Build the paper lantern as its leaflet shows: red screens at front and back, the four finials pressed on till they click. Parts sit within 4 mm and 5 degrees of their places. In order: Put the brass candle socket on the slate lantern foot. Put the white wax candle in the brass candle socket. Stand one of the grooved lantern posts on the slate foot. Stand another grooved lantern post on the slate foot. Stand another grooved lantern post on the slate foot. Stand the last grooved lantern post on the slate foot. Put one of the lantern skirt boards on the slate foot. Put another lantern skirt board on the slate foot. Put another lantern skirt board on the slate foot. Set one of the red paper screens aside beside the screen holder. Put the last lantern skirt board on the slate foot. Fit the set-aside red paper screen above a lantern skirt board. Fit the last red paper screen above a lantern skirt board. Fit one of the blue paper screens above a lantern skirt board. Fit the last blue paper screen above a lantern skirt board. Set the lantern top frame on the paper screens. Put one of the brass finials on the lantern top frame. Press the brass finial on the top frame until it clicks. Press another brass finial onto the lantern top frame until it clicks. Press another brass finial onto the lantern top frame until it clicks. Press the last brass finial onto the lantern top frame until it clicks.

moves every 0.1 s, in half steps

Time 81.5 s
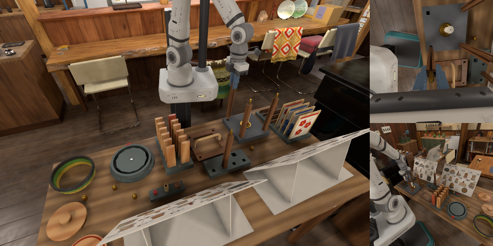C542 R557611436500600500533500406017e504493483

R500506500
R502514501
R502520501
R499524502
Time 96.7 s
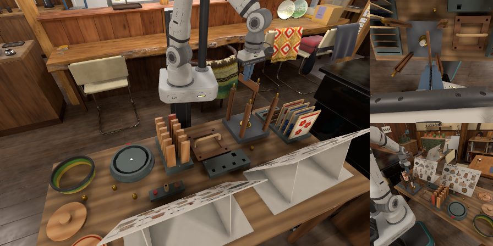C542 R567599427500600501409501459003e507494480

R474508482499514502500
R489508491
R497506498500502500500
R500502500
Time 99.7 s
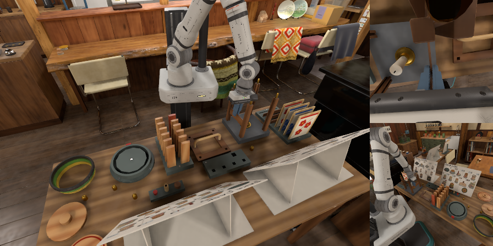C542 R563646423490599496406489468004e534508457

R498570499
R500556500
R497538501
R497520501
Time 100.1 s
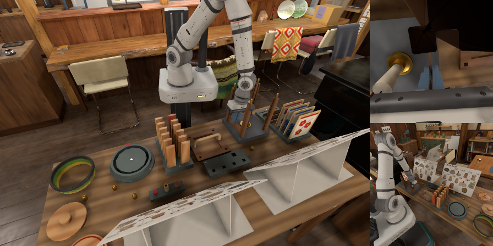C542 R563658423489599496406489468005e541515450

R498506499501500503500
R498500499
hold
R498500499500500500512
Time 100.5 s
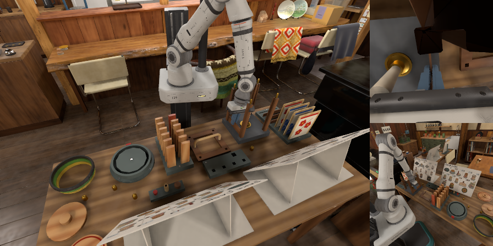C542 R563659423489599496406488468005e542515450

hold
R498498499
R500498500
hold
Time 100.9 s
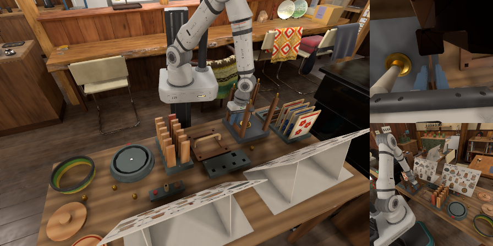C542 R562659423489599496406488468017e542515450

hold
hold
hold
hold
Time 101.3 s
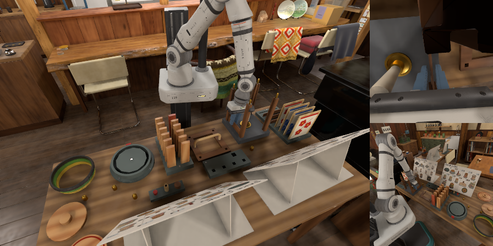C542 R562658423489599496406488468017e542515450

hold
hold
hold
hold
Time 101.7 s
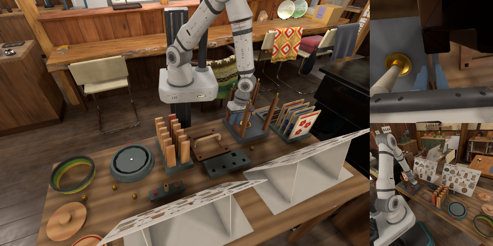C542 R562658423489599496406488468017e542515450

R500472500
R500444500
R499422502
R499414502
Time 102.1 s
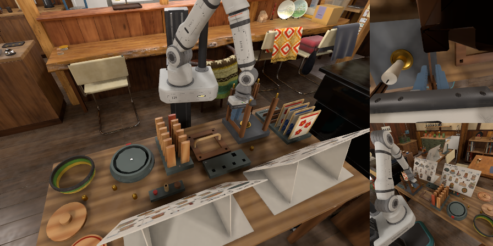C542 R562649423489599496406488468017e536509455

R500410500503500490500
R501412498507500481500
R498416499506500482500
R500418500503500490500
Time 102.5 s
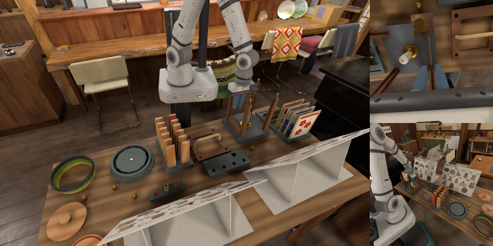C542 R562630423499600499405498468017e521500465

R503412499
R503408502
R516426508500490500500
R535452516500476500500
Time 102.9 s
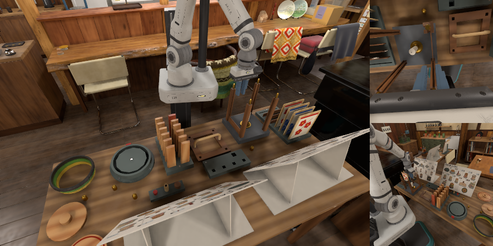C542 R564612424500600500406500465017e512495474

R566476530502460501500
R594492542502450501500
R612506551500442500500
R614518554500438500500
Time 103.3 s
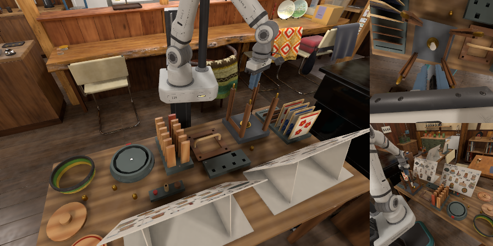C542 R578609431500600500420500440017e519497474

R614530554500436500500
R614542552501438498500
R607560548501438498500
R596576546501436498500
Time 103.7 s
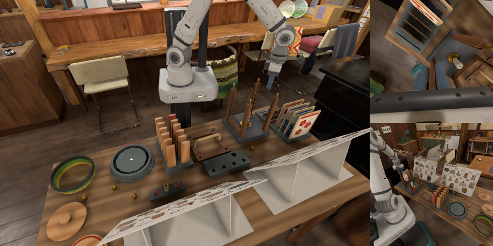C542 R605618443499600500460500408017e537504473

R581594539501436498500
R568608531499438497500
R549620520499438497500
R531624514499438497500
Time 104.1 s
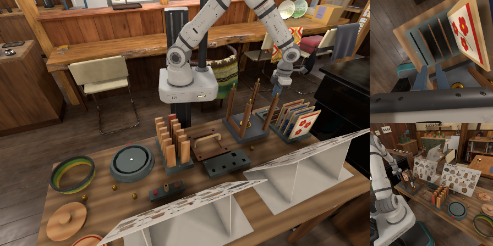C542 R618636449499600500500500400017e556517471

R516616508498448499500
R508602502500460500500
R502580501501478498500
R498558499
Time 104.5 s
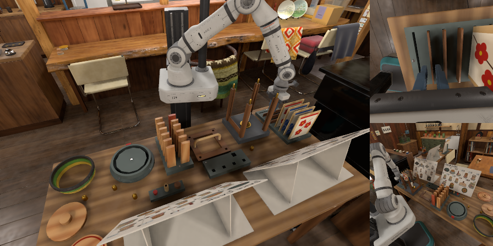C542 R622659451499600500534500406017e568529468

R498530499
hold
hold
hold
R500500500500500500484
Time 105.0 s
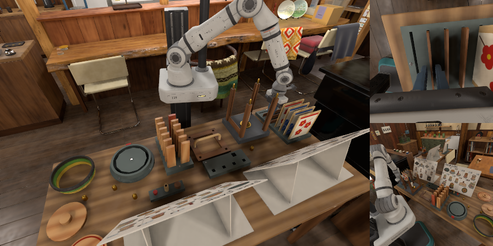C542 R622665451500600500535500406017e569532468

hold
hold
hold
hold
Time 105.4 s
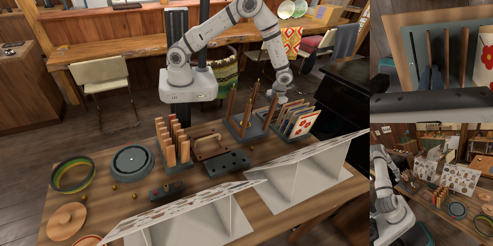C542 R622665451500600500535500406003e569532468

hold
R498488499
R500466500
R500434500
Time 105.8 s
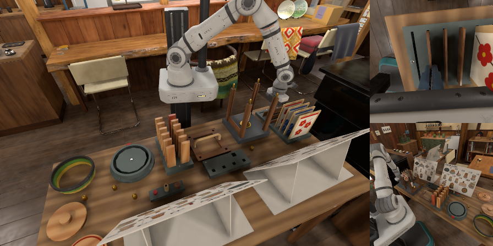C542 R622660451500600500535500406003e568530468

R498404499
R496382495
R492370493
R487364487
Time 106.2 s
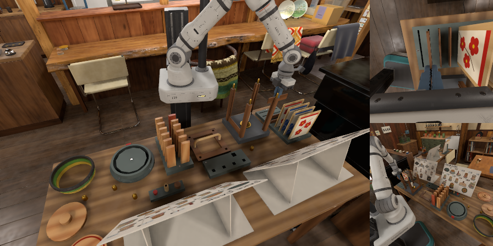C542 R621635450500600500535500406003e556517471

R481364482
R474370470
R464380460
R452398448
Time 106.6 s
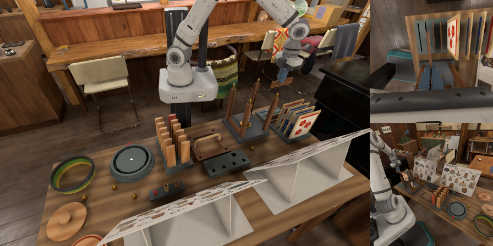C542 R614608443500600500535500406003e541506473

R441422439
R429450427
R420476415
R414492409
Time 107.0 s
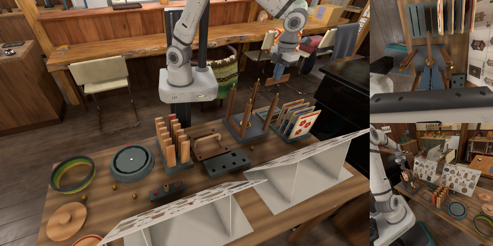C542 R601599429500600501535500406003e529501471

R413500408
R423502422
R444504441
R466506463
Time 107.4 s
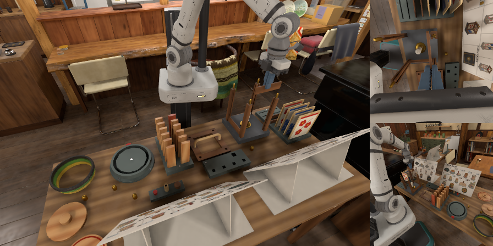C542 R584599412500600501535501406003e522500467

R484510481
hold
R498504499
hold
